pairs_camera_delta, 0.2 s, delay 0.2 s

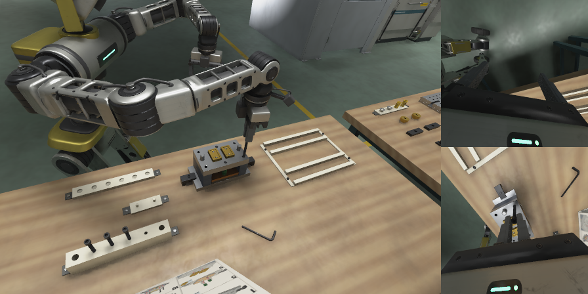R 81 -33 673, -8 71 70, 18 70 -69, 12. L -60 -269 936, -7 71 70, 99 16 -6, 106. Base. Camera 627, 8 -71 -70

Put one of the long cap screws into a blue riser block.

R: position x=-1 y=+6 z=+6 grip=-12 | base forward=+0 left=+0 turn_left=+0.0
